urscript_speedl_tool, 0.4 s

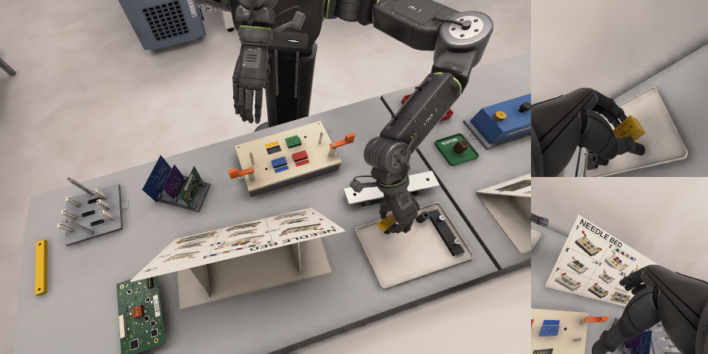R -41 451 422, 0 100 0, -22 0 -98, 81, tips 13 -10 103, 18 89 104, 3 90 105, -11 90 102, -24 88 86. L 266 676 215, 1 100 -1, -55 1 83, 19, tips 13 -22 104, 20 -54 105, 6 -54 105, -8 -35 48, -18 -34 43. Base. Camera 794, -6 89 46, 100 7 0

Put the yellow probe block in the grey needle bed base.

speedl(in_tool([0.000, 0.000, 0.000, 0.00, 0.00, 0.00]), a=5) # right
rq_move(0) # right
set_thumb([0.000, 0.000, 0.000]) # right
set_index([0.000, 0.000, 0.000]) # right
set_middle([0.000, 0.000, 0.000]) # right
set_ring([0.000, 0.000, 0.000]) # right
set_little([0.000, 0.000, 0.000]) # right
speedl(in_tool([0.059, 0.226, -0.004, 0.01, 0.02, 0.19]), a=5) # left
rq_move(241) # left
set_thumb([-0.002, -0.002, 0.003]) # left
set_index([0.000, 0.000, 0.000]) # left
set_middle([0.000, 0.000, 0.000]) # left
set_ring([0.000, 0.000, 0.000]) # left
set_little([-0.001, -0.002, -0.002]) # left
set_base([0.000, 0.000, 0.000])
